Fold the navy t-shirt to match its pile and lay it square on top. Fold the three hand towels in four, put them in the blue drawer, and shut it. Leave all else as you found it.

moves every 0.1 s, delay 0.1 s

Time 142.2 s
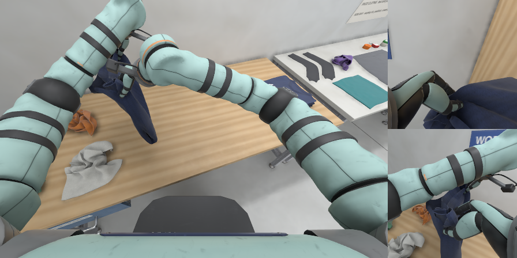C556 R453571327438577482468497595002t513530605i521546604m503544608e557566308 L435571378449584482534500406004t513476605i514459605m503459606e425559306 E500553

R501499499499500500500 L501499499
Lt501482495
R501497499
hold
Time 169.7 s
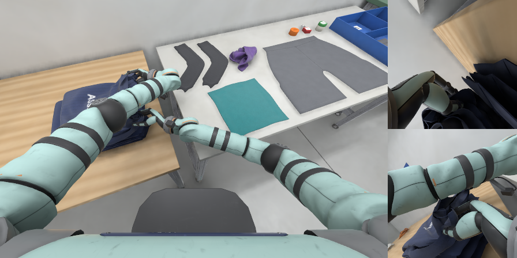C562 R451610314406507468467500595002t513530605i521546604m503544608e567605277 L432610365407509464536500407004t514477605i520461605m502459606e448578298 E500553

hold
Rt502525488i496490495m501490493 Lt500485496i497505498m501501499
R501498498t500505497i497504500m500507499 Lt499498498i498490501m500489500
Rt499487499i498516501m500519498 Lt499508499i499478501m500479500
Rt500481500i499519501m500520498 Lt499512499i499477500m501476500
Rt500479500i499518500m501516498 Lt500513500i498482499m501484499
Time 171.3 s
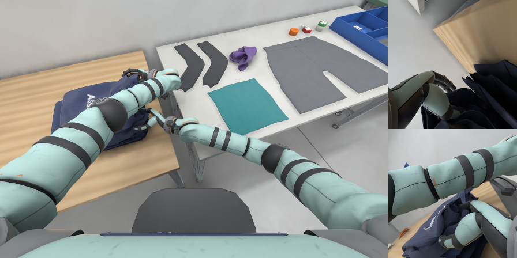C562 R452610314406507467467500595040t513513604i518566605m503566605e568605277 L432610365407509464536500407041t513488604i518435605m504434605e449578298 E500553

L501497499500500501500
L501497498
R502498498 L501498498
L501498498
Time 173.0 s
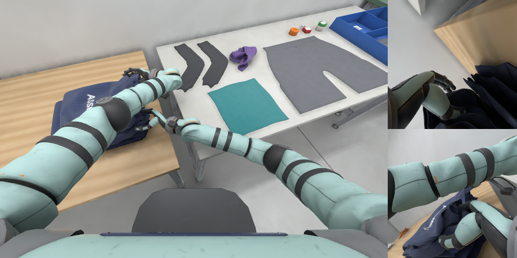C562 R453610314406507467467500595040t513513604i518566605m503566605e569605277 L433610366407508464536500407041t513488604i518435605m504434605e451577298 E500553

R507497500501500498500 L506496500502500496500
R511496501501500496500 L510495502503500494500
R514495502502500495500 L514494504503500491500
R516494503503500494500 L515493505504500490500
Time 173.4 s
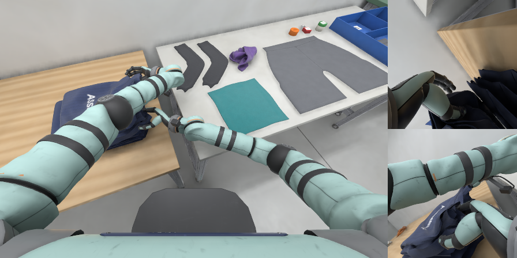C562 R457610314406512468467500595040t513513604i518566605m503566605e572605277 L436609368408516465536500407041t513488604i518435605m504434605e453576298 E500553

R517494503503500493500 L514492504504500489500
R515494502503500492500 L513492503505500488500
R514494502503501492500 L511492502505500487500
R513493501504501492500 L510491501505500487500
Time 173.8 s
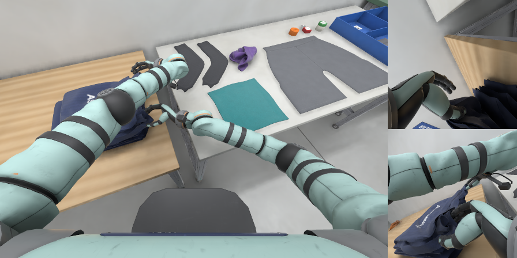C562 R464608316408524469468499595040t513513604i518566605m503566605e577604277 L442607370412535466536500407041t513488604i518435605m504434605e456572300 E500553

R512493501504501492500 L508490501505500487500e488492504
R511493501504501492500 L508491501505500487500
R511493501504501491500 L507490501505500487500
R510492500504501491500 L506489501505500487500
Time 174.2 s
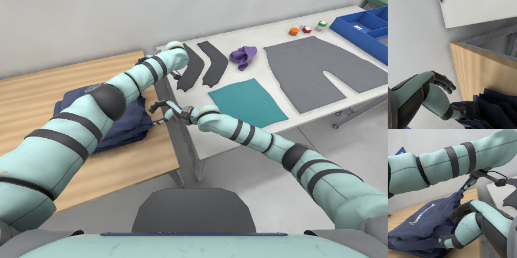C562 R469606317411537473470497595040t513513604i518566605m503566605e581603277 L447605372421554470536500407041t513488604i518435605m504434605e450569301 E500553

R509492500504501492500 L505489500505500487500
R507493500503501493500 L503491499504500489500
R505494499502501495500 L502493498503500492500
R503496499502501497500 L500495499502500496500
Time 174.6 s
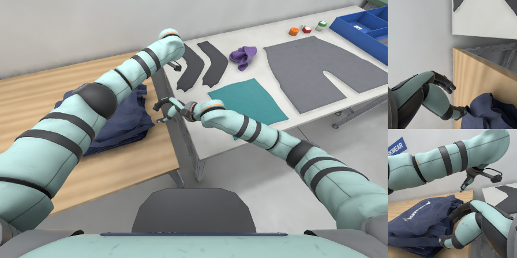C562 R473604318416548476471496596040t513513604i518566605m503566605e584601278 L449601373432569474536500407041t513488604i518435605m504434605e444569302 E500553

hold
L500498498
hold
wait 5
R501494499501500498500 L500493498501500498500
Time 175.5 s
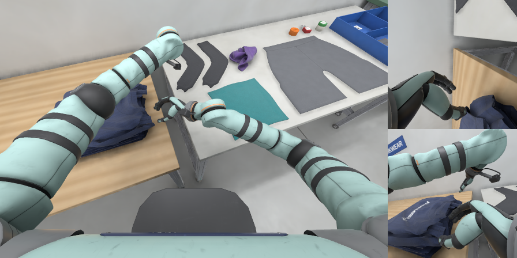C562 R474604318416550478472495596040t513513604i518566605m503566605e584600278 L449601373434571475536500407041t513488604i518435605m504434605e443569301 E500553

R503488498503501495500 L499487497502501495500
R505482498505501491500 L497481496503503493500
R507479499506502489500 L495477495504504492500
R508478499506502488500 L493476493504503491500
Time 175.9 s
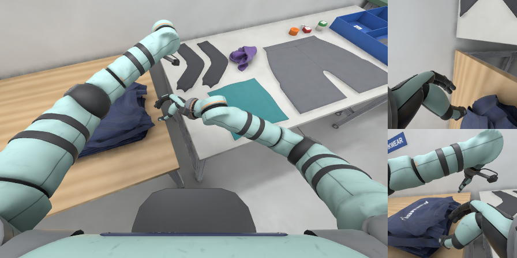C562 R475600318420557481472493596040t513513604i518566605m503566605e584598281 L449596373438575478534501406041t513488604i518435605m504434605e439569301 E500553

R509479499506502488500e502476518 L492476492504503490500
R510481500506502488500 L491478492504503490500
R511482500506501489500 L491480491504503491500e477498495
R512484500506502489500 L489482490505504491500
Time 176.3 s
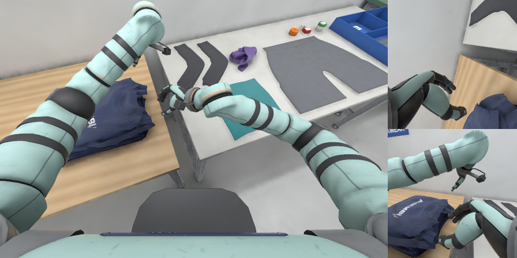C562 R480592318431572489474489596040t513513604i518566605m503566605e585589288 L446587370449585487528502404041t513488604i518435605m504434605e429570299 E500553

R513485501506503488500 L486483488505504491500
R516486502505504489500 L479483483505505492500
R520487503504505491500 L472484477506506492500
R521488504503505492500 L469485474506505493500
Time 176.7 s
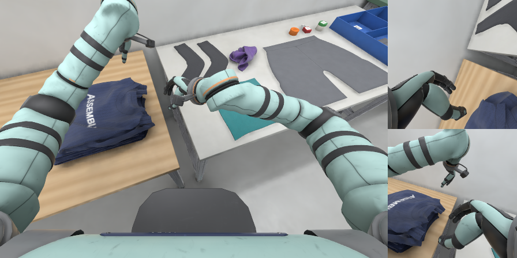C562 R486586320444583499476485596040t513513604i518566605m503566605e587579293 L440580365460592498522507403041t513488604i518435605m504434605e416571294 E500553

R520490504503504492500 L467487474505504494500
R519491504503504493500 L466490474504504495500
R519492504502504494500 L465491474504504495500
R519493504502504494500 L465492474504504495500
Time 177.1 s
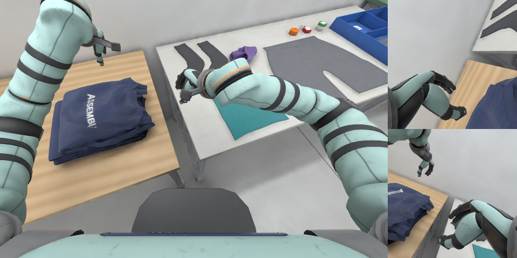C562 R496582322454588506481483597040t513513604i518566605m503566605e591573295 L426575355470595509515514402041t513488604i518435605m504434605e398573282 E500553

R518494504503504494500 L465493474504504495500
R518495504503504494500 L465494474504504495500
R518496504503504494500 L465495474504504495500e480508459
R518497503503503494500 L465497475504503496500e486512461
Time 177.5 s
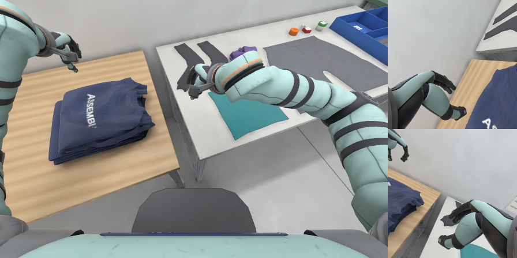C562 R504580325462592512485481597040t513513604i518566605m503566605e595568295 L411572344479596517510520402041t513488604i518435605m504434605e384574264 E500553

R519498503503502494500 L465499475503503498500e490512463
R519499503504501494500 L465500475502502499500e493512465
R518499503505501494500 L465500475502502499500e497513468
R518500503504501494500 L465502476502502500500e500515471
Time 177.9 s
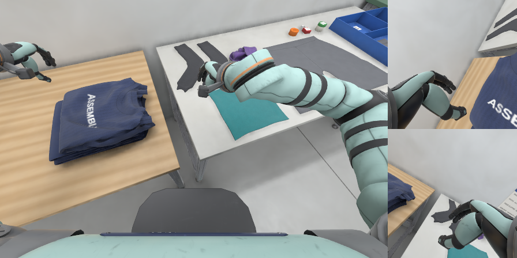C562 R512580327471594518486477596040t513513604i518566605m503566605e600566293 L395572334484596524506525403041t513488604i518435605m504434605e379580247 E500553

R517500503504500494500 L465503476502501500500e502515474
R517501503505500495500 L465504476502501500500e504515477
R517501503505501495500 L465504476502501500500e505514479
R516501502504501495500 L465506477502502499500e506512481
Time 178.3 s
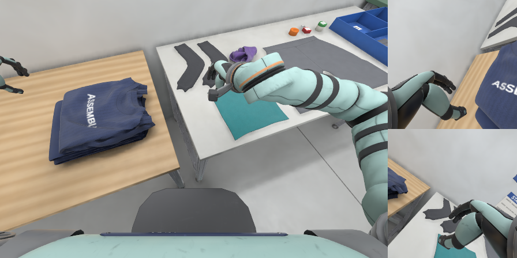C562 R520580329479595525485471595040t513513604i518566605m503566605e605564290 L380573323486595528503529404041t513488604i518435605m504434605e380586234 E500553

R515502502504500495500 L466507478502502499500e507511484
R512503501503500496500 L473506481e506509489
R510502501502500497500 L481505486500500500500
R506501500501500498500 L491502493
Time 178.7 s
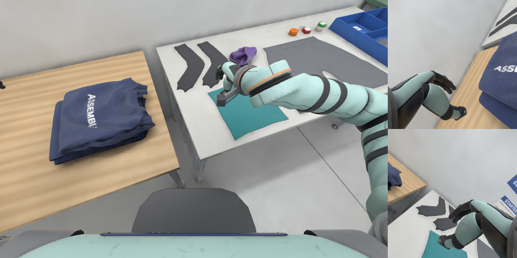C562 R526582331486594531483467593040t513513604i518566605m503566605e610564288 L365576314488594532500532405041t513488604i518435605m504434605e383592227 E500553

hold
hold
hold
hold
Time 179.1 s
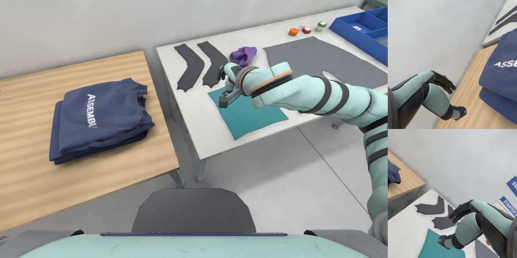C562 R527582331488594531483467593040t513513604i518566605m503566605e610564287 L363577313488594532500532405041t513488604i518435605m504434605e383592226 E500553

hold
L501498500
R501499500 L502498501
hold
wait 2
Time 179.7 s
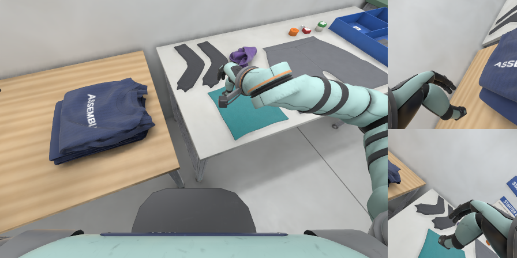C562 R527583331488594531483467593040t513513604i518566605m503566605e610564287 L363577313488594532500532405041t513488604i518435605m504434605e383592226 E500553

B499502500
B497508500
R500498498 B493518500
B489528500
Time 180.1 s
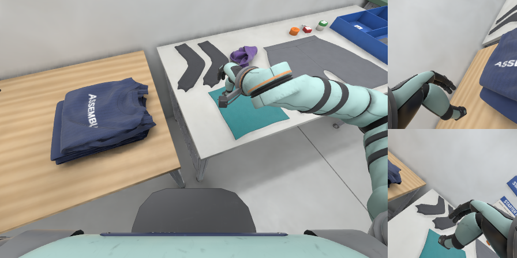C562 R527583331487594531483467593040t513513604i518566605m503566605e610564287 L363577313487594531500532405041t513488604i518435605m504434605e382592226 E500553

B485537500
B482545500
B479551500
B477556500
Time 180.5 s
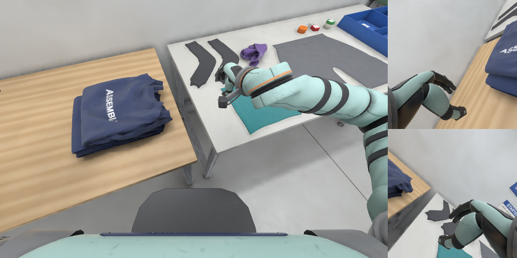C562 R527582331488594531483467593040t513513604i518566605m503566605e612564288 L363577313488594532500532405041t513488604i518435605m504434605e385592227 E500553

B476560500
B476561500
B476561500
B476559500
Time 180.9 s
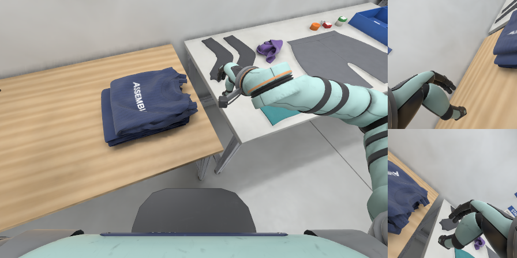C562 R528582331488594531483467593040t513513604i518566605m503566605e614564288 L363577313488594532500532405041t513488604i518435605m504434605e386592227 E500553

B478555500
B480549500
B483542500
B486534500
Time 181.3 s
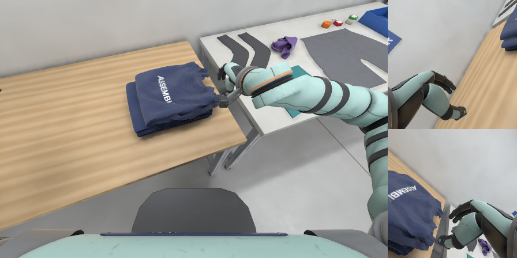C562 R528582331488594532482467593040t513513604i518566605m503566605e614564288 L364578313488594532501532405041t513488604i518435605m504434605e386592228 E500553

B490526500
B494516500
hold
hold
